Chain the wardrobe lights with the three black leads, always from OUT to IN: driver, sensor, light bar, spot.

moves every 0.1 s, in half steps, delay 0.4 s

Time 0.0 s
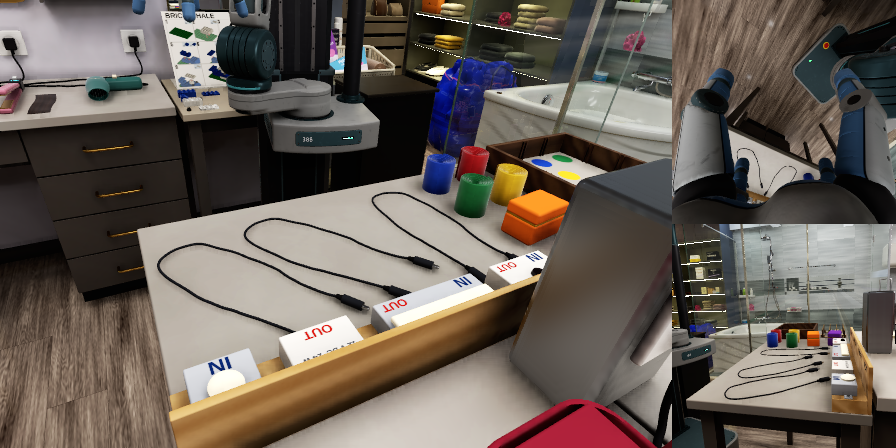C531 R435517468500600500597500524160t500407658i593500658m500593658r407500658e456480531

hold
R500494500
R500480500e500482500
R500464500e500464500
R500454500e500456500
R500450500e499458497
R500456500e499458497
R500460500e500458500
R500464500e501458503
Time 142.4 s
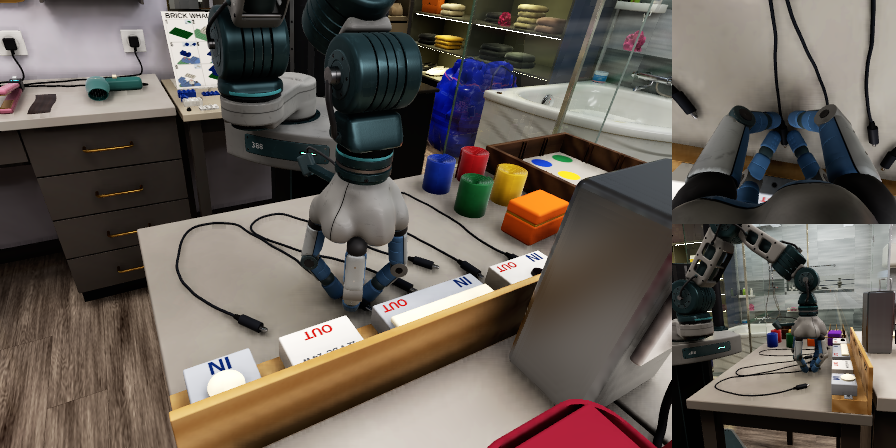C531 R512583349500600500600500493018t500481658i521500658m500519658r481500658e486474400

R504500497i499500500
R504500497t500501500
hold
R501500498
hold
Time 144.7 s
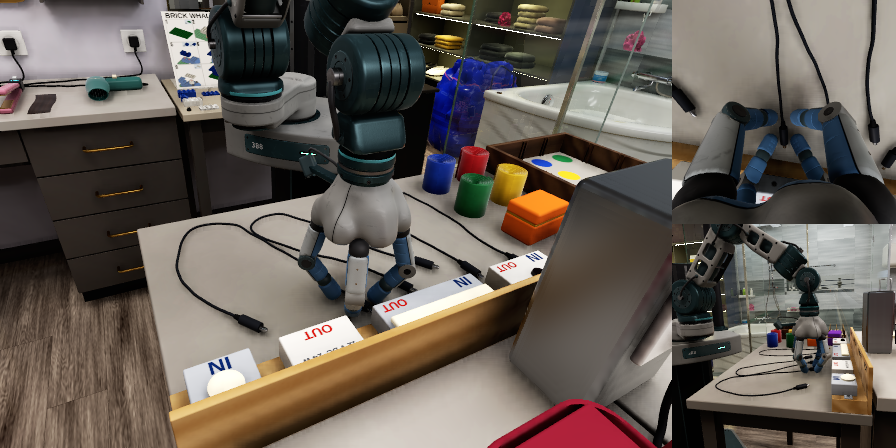C531 R513583349500600500600500493032t500474658i526500657m500526657r474500658e486474399

R497500501
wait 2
Rt500506500i495500500m500490501r505500500
hold
Rt500506500i495500500m500495500r505500500
Rt500506500i495500500m500496500r505500500
Ri495500500r506500500
Rt500507497i491500496m500489495r510500496
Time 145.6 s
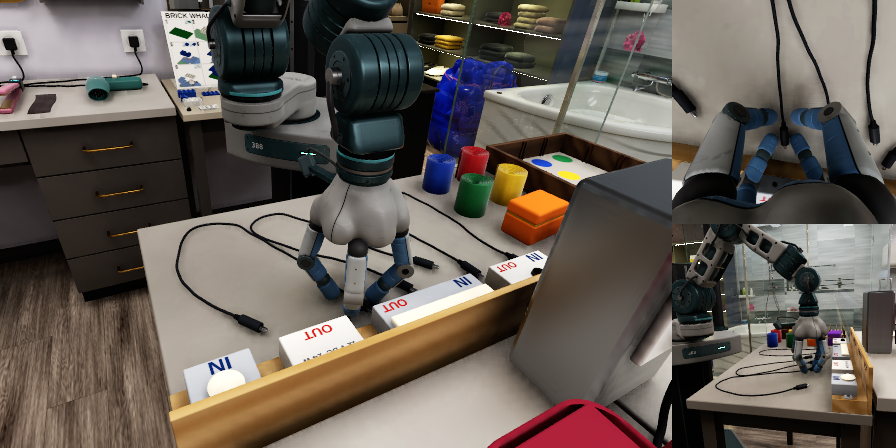C531 R512583349500600500600500493029t500475658i525500658m500524657r475500658e486474399

Rt500514492i480500489m500477487r522500488
Rt500513493i481500489m500476487r522500488
Rt500506497i491500495m500482491r516500492
R503500499t500503499i495500498m500484493r514500494
R504500497t500502499i496500498m500486493r512500494
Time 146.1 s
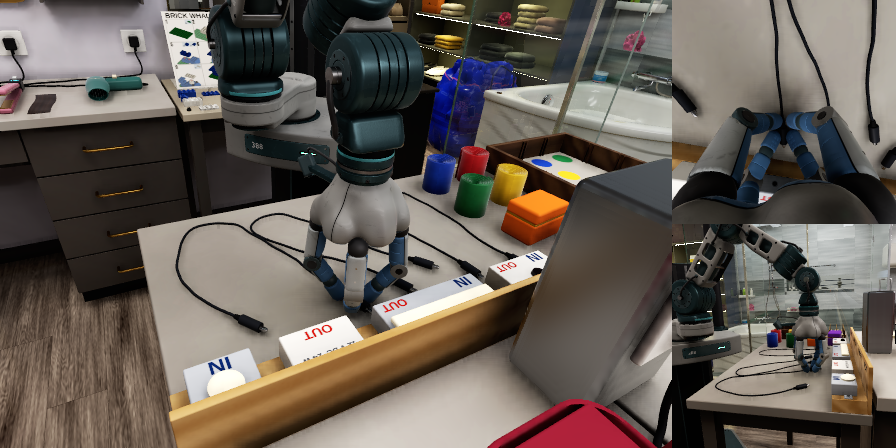C531 R512583349500600500600500493013t500485657i516500657m500517658r481500658e486474399

Rt500499501i501500501m500491496r507500497
R502502497
hold
Rt500501500m500490495r508500496
Rm500490496
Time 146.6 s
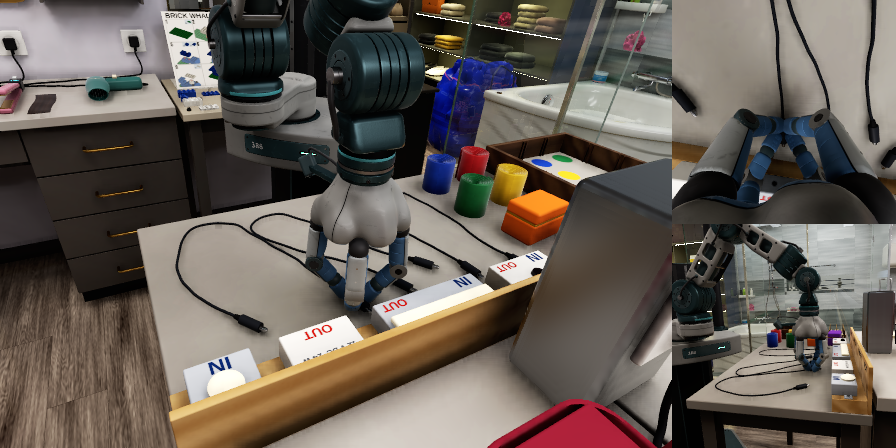C531 R513583349500600500600500493007t500490655i509500654m500515658r483500657e486474399

Rt500499500i502500501m500492496r506500497
Rt500499501i503500502m500493497r505500498
Rt500498501m500494498r504500499
Rt500497501i504500502m500495498r503500499
Rt500493501i507500501m500501498r499500499
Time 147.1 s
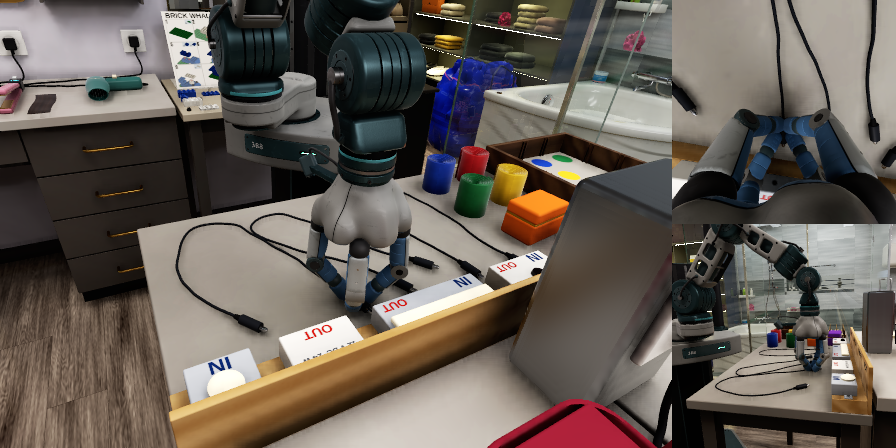C531 R513583348500600500600500493007t500489655i510500654m500516658r482500657e486474399

Rt500488502i511500502m500508499r494500500
Rt500488501i511500501m500509499r493500499
Ri508500501m500509500r493500500
Rm500505500
Rt500499500m500502500r498500500
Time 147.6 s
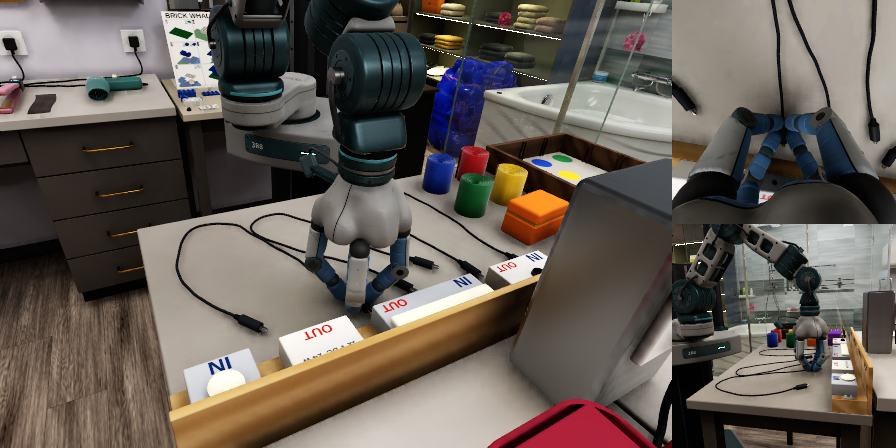C531 R513583348500600500600500493014t500484656i516500656m500517658r481500658e486474399

hold
hold
hold
hold
hold
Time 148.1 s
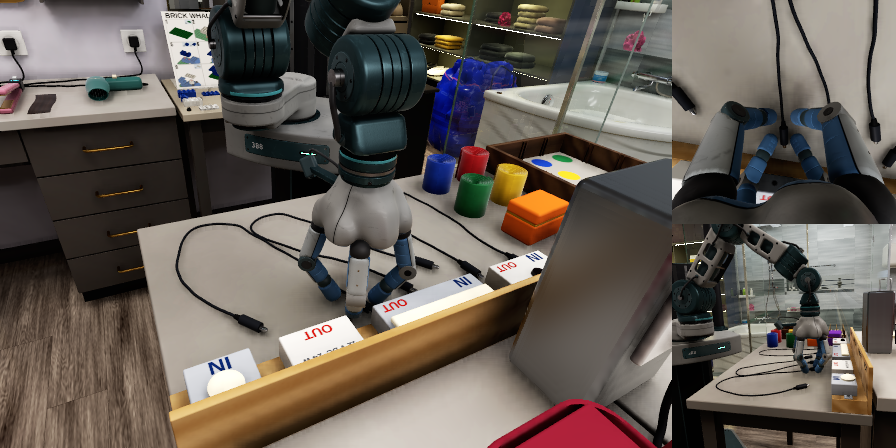C531 R513584348500600500600500493033t500474657i525500658m500526657r474500657e487474399

hold
hold
R499500502
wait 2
Rt500505500i495500500m500494500r505500500
Rt500510500m500490500r511500500
Rt500507500i495500500m500493500r510500500
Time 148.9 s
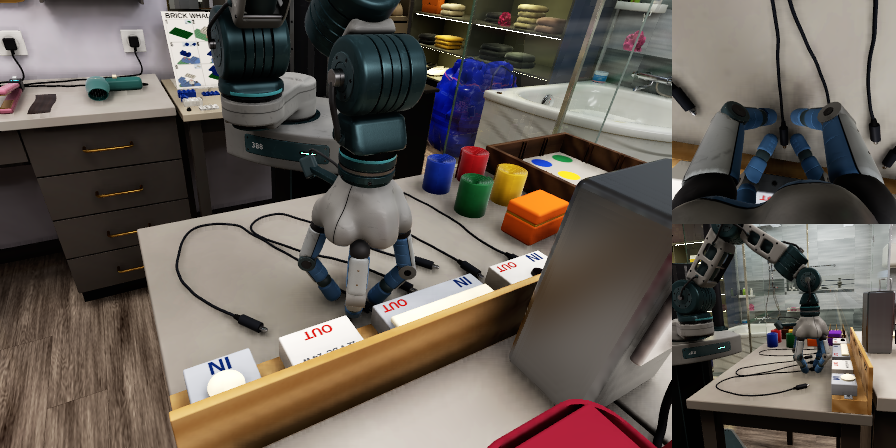C531 R513584348500600500600500493033t500474657i525500657m500526657r474500657e486474399

Rt500505500i495500500m500495500r505500500
Rt500503500i495500500m500501500r499500500
Rt500503499i496500498m500494498r506500498
Rt500504498i494500497m500491496r509500496
Rt500504498i494500497m500490496r511500496
Rr509500496
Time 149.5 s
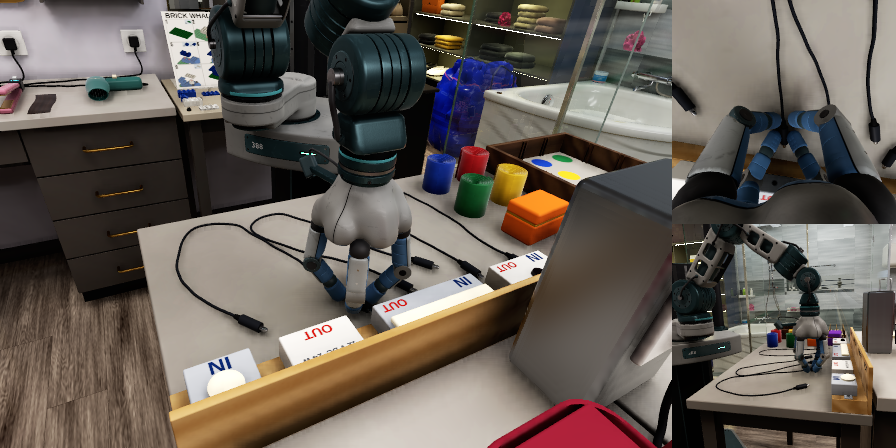C531 R513583348500600500600500493018t500482657i520500658m500519658r481500658e486474399

R500500500
R501500498m500491496
R504500497r509500496
R504500497
hold
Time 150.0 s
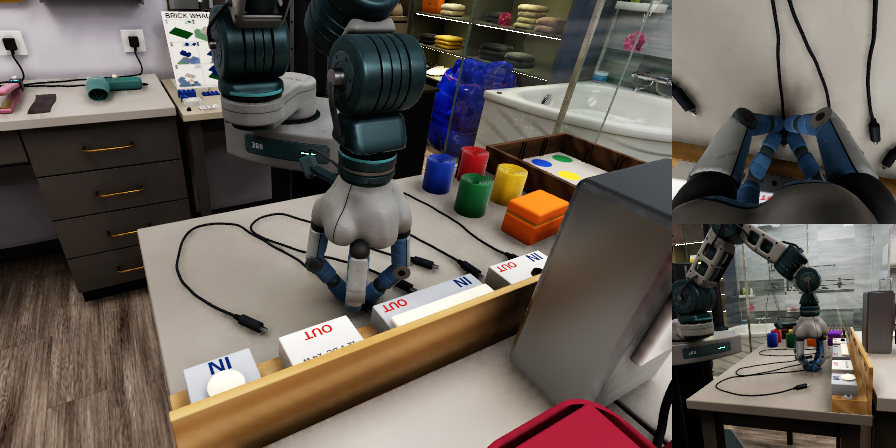C531 R513583348500600500600500493011t500487656i513500655m500518657r483500657e486474399

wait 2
Ri499500500m500496498r504500498
Rt500499500i501500500m500501500r499500500
Rt500498500i502500500m500502500r498500500
Rt500495500i505500500m500504500r496500500
Rt500490501i510500501m500508500r492500500
Rt500491502i509500502m500509500r492500500
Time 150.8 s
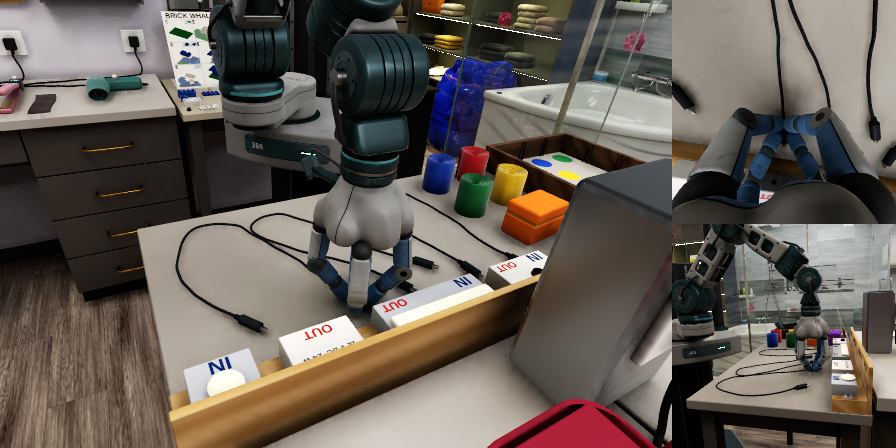C531 R513583348500600500600500493011t500487656i513500655m500518657r483500657e487475399

Rt500493502i508500502m500505500r495500500
Rt500496501m500501500
Ri503500501
hold
hold
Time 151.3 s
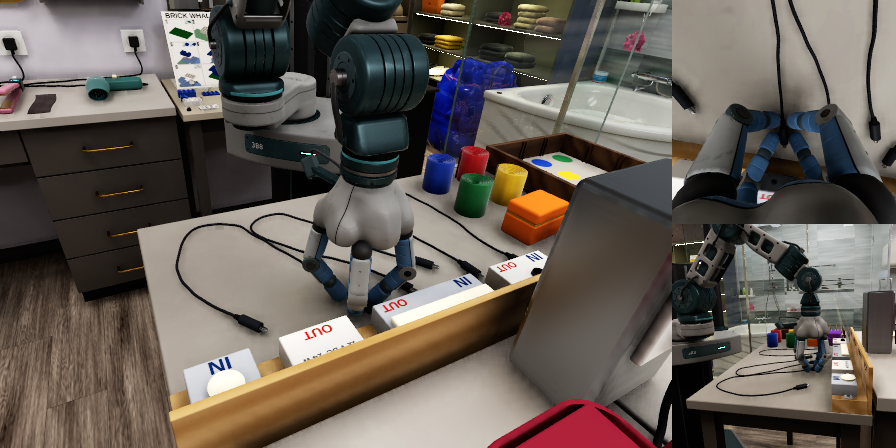C531 R513583348500600500600500493028t500478657i521500656m500525658r476500658e487475399

Ri501500500
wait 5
Rt500505500i495500500m500494500r506500500
Ri490500500m500489500r510500500
Rt500505500i493500500m500495500r505500500
Rt500505500i495500500m500494500r506500500
Rt500503500i499500500m500498499r502500499
Rt500505497i491500496m500489495r511500495
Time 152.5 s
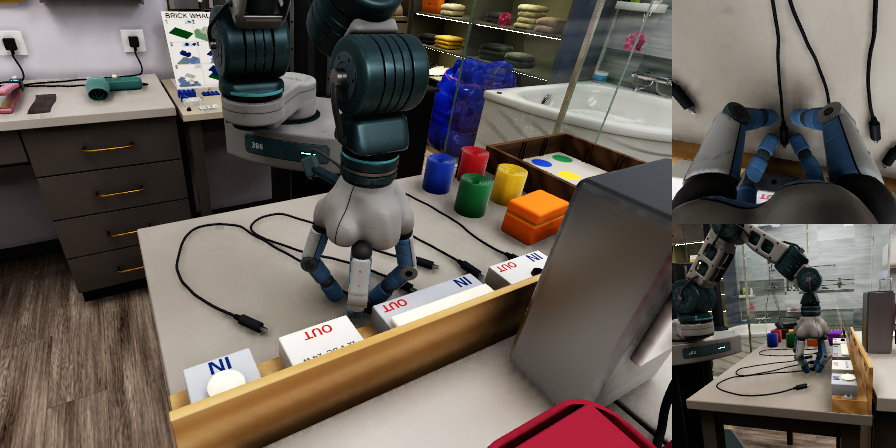C531 R513583348500600500600500493028t500477658i524500657m500524658r476500658e487475399

Rt500511493i481500489m500478488r522500488
Rt500517489i473500482m500470481r530500481
Rt500515490i476500482m500468478r532500478
Rt500511494i480500487m500472481r530500480
Ri479500486m500472481r531500479
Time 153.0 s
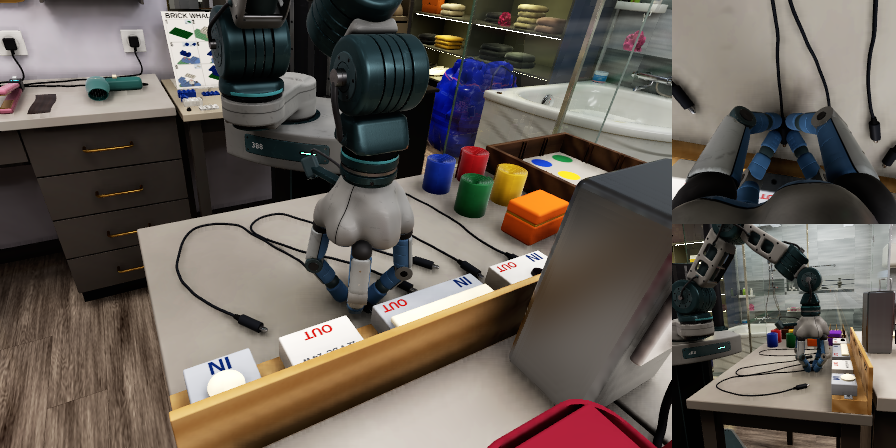C531 R513583348500600500600500493014t500484656i514500656m500517657r482500657e487475399

Rt500512493i479500485m500471480r531500478
R501500498t500513492i478500484m500470479r532500477
R502500497i477500483r533500477
R502502497m500470479r530500479
Ri476500483
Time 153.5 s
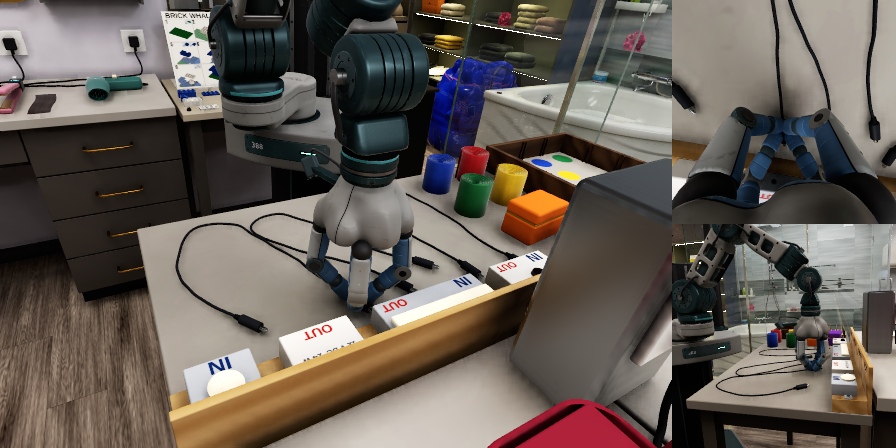C531 R513583348500600500600500493006t500489653i509500653m500514656r484500656e487475399

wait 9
R500498500
R500490500
R500480500500504500500
R500472500500510500500
R503470499500520500500
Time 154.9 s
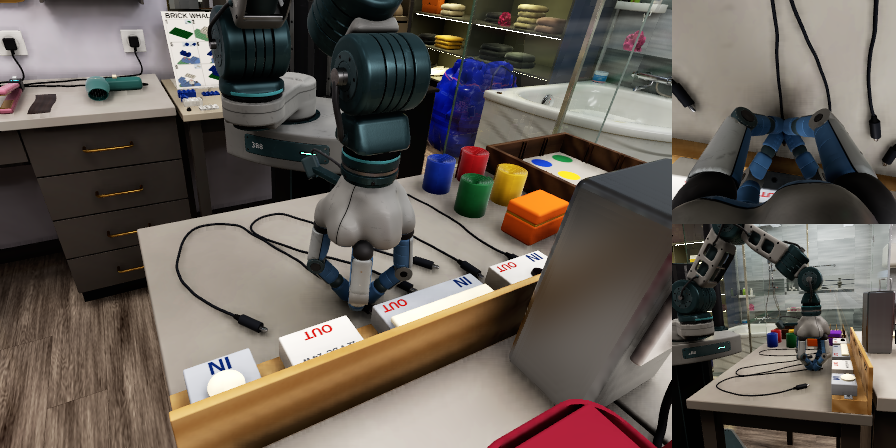C531 R514583348500600500600500493006t500489653i509500653m500513655r486500655e487475399

R503470499500526500500
R503474495500526500500
R502482492500522500500
R507492488500512500500
R507498488500506500500
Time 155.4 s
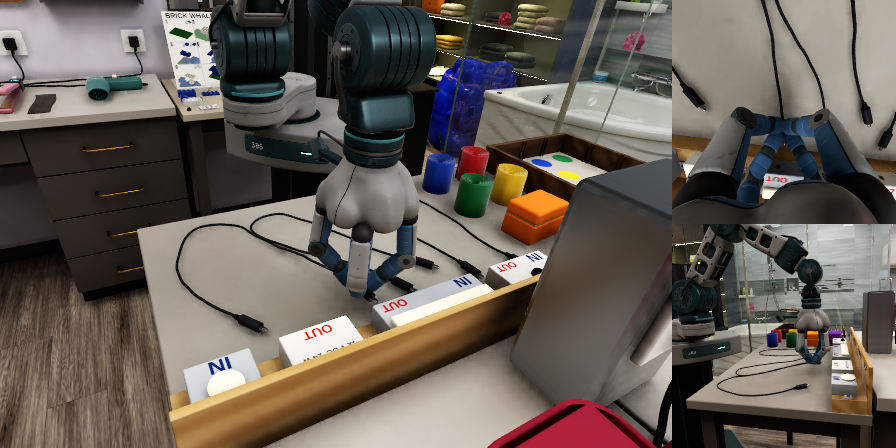C531 R514578348500600500599500485006t500489653i509500653m500513655r486500655e486473401

hold
hold
R500500500
hold
hold
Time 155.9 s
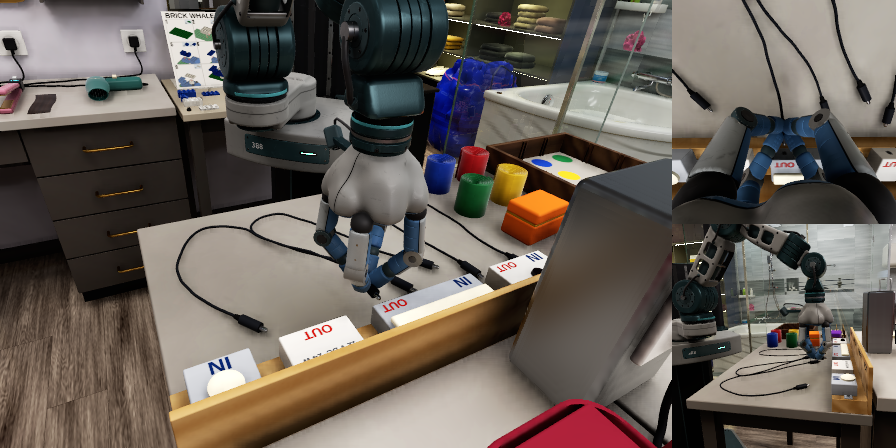C531 R515574345500600500595500469006t500489653i509500653m500513655r486500655e487472401

hold
R503500495496500500500
R507500488492500498500
R507500488495500497500
R504500489497500498500
R502500492
R503500495
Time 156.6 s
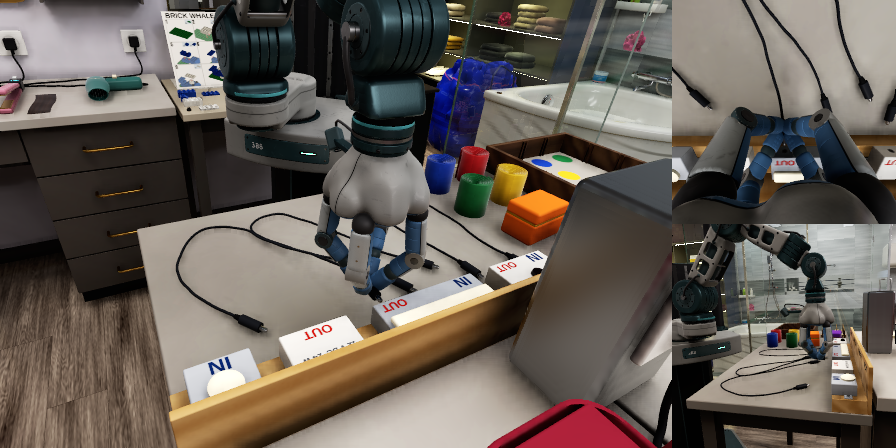C531 R516574344501600498595499469006t500489653i509500653m500513655r486500655e487472401

R502500497
R502498497
R502498497
hold
hold
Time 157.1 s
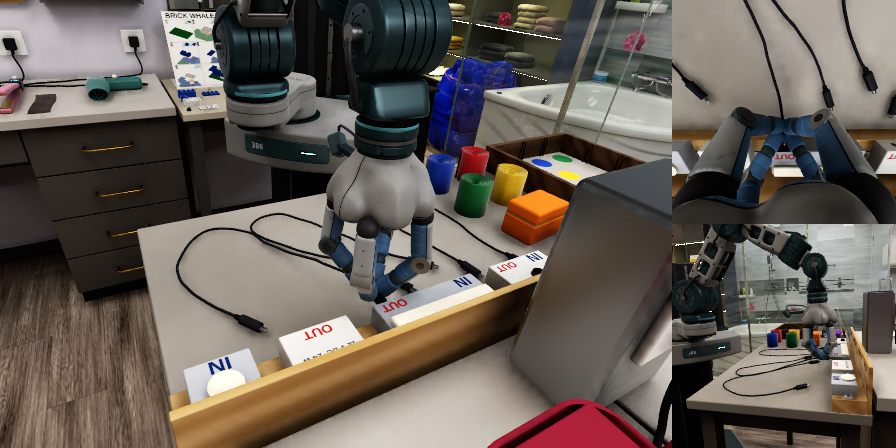C531 R517574342502600496595497469006t500489653i509500653m500513655r486500655e488473400

R503500495
hold
R504500493
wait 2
R504498493
hold
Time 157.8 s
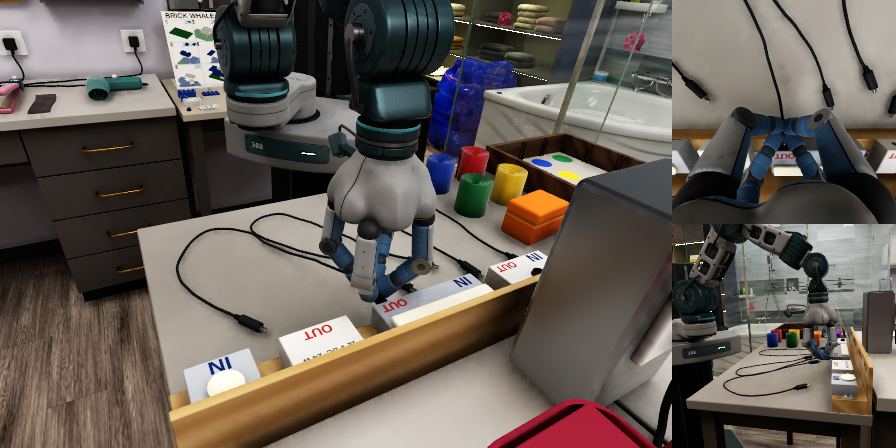C531 R517574341501600496595497469006t500489653i509500653m500513655r486500655e488473400

hold
R503500495t500514491i475500482m500469478r532500478
hold
hold
R504500493
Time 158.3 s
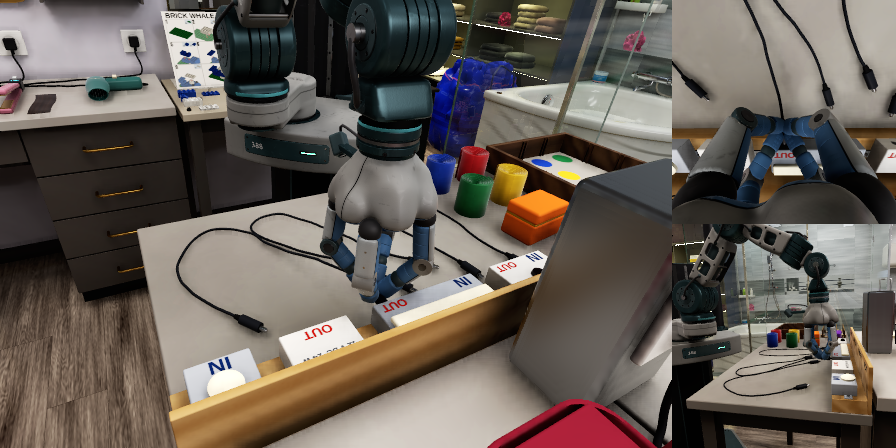C531 R517574341501600496595498469005t500489653i508500653m500513655r486500655e488473400

R505500491
R506500490i476500483m500470479r531500479
R506500490
R506500490
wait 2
R506500490
R505500487t500513492i477500484r530500480
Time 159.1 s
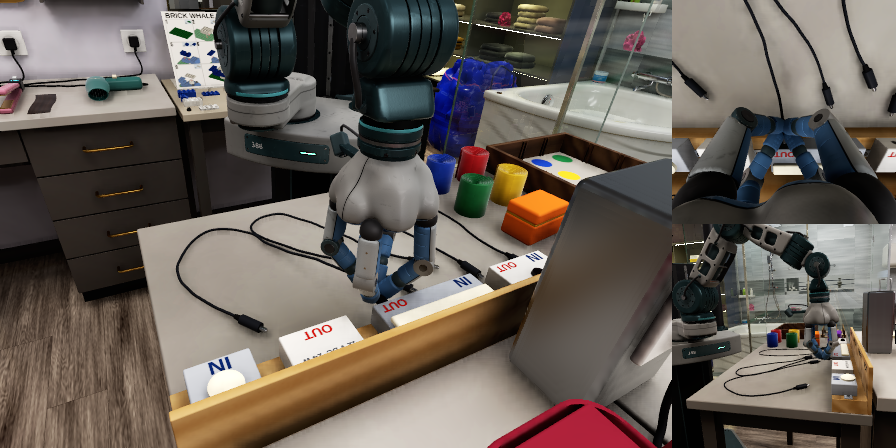C531 R518574341501600497595498469005t500489653i508500653m500513656r486500656e488474399

R506500485
R509500484
R509500484497500498500
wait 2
R507500483m500471480
R508500482
R509500480
R511500481
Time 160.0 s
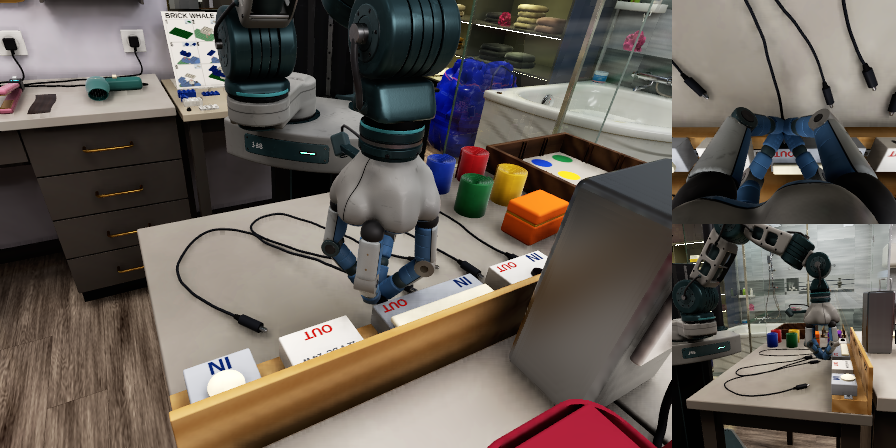C531 R518574340501600497595498470005t500489653i509500653m500513656r486500656e489474399

hold
R508500486
hold
hold
R506500490i478500484r529500480
R504500493
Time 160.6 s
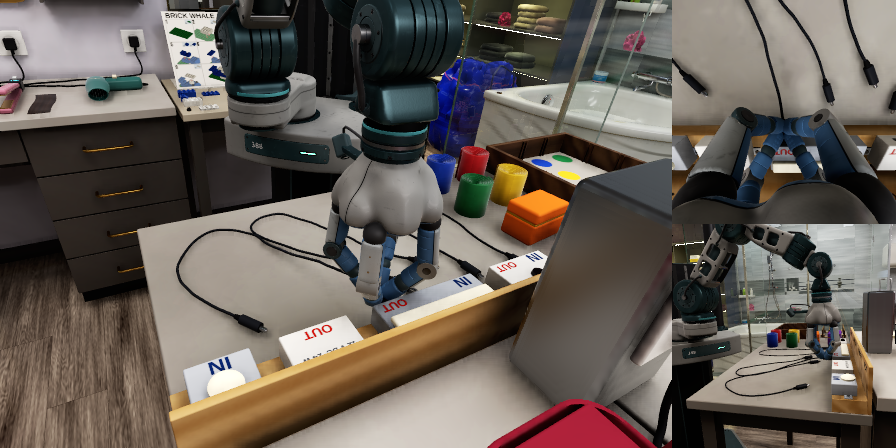C531 R518574340501600497595498470005t500489653i509500653m500513656r486500656e489475398

R502500497
R500500500
hold
R500500500
hold
hold
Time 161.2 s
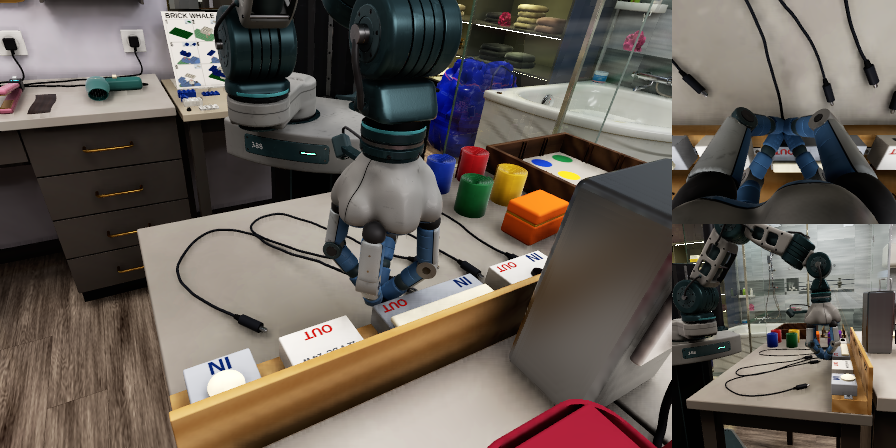C531 R518574340502600496595497470005t500489653i509500653m500513656r486500656e489474399

hold
R501500498t500509495i483500489m500478486r522500486
Rt500503498i494500497m500492496r508500496
R501498498t500499500i501500500m500501500r499500500
R499490502
R496480507
R493470512t500496501i506500501m500505500r495500500
R493466512t500490503i512500503m500509501r491500501
R494472510t500489503i513500503m500509501r491500501
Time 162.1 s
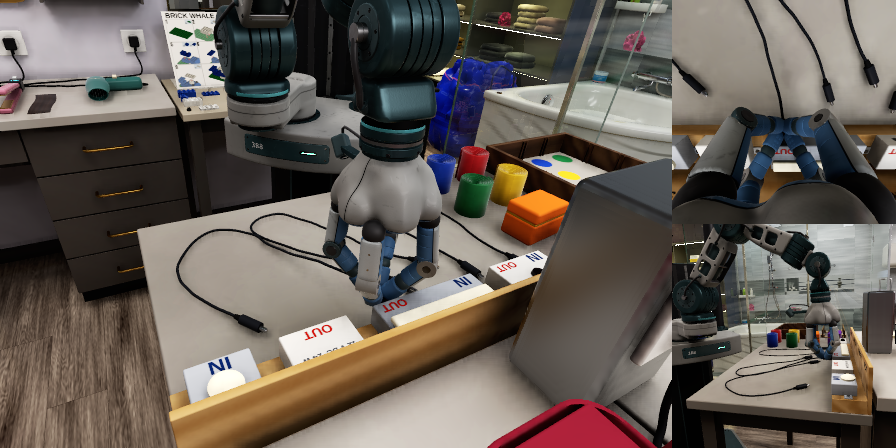C531 R518574340502600495595497470007t500488653i509500653m500514656r485500656e489474399

R495480509t500491502i510500502m500507501r493500501
R498488503t500495502i506500502r496500501
hold
Ri502500501
Rt500499500m500501500
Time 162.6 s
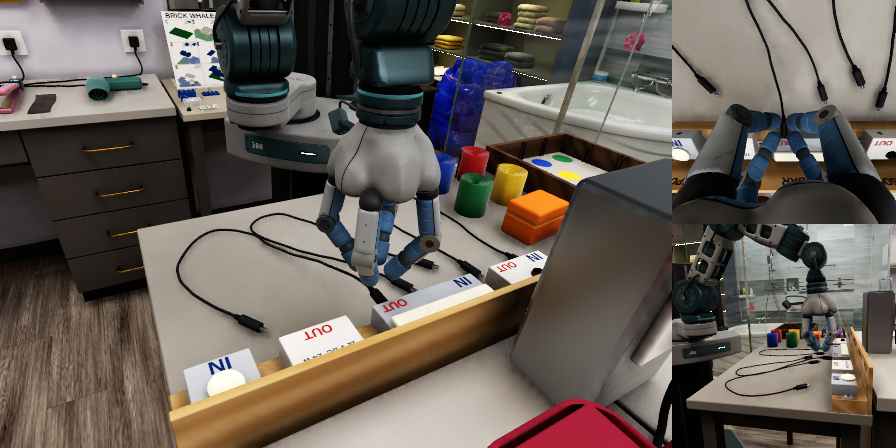C531 R517567342502600495595497470023t500480656i519500656m500522657r478500657e486470403

R499500502
hold
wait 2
R514500512
R529500526502498501500
R546500537502496501500
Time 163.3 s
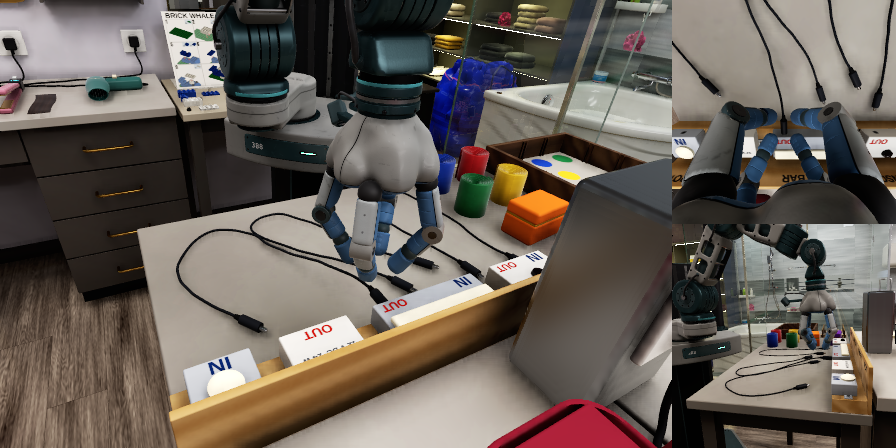C531 R517565343502600495595497470033t500474657i525500658m500526657r475500657e486470404

R558500548502496501500
R568500559503494502500
R577500566503494502500
R579500567503494502500
R574502565503494502500
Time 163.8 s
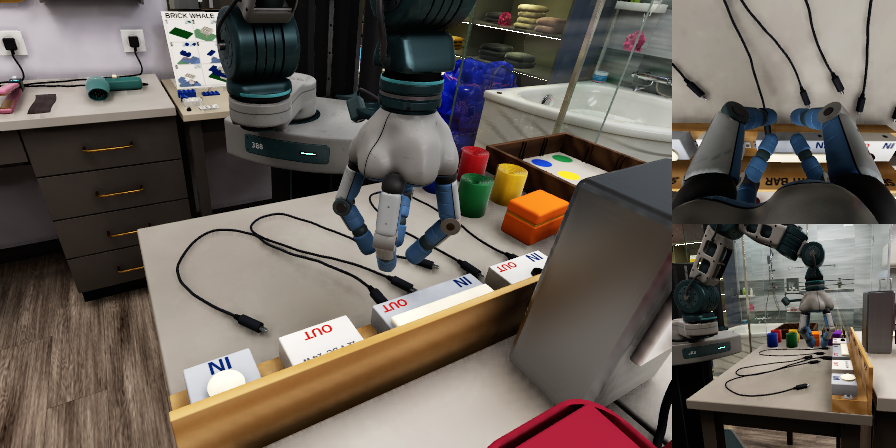C531 R524565349502600496596497471033t500474657i525500658m500526657r475500657e488469406

R567510552503494499500
R559522538503496499500
R542532519
R529534502500498500500e526520482
R514530492
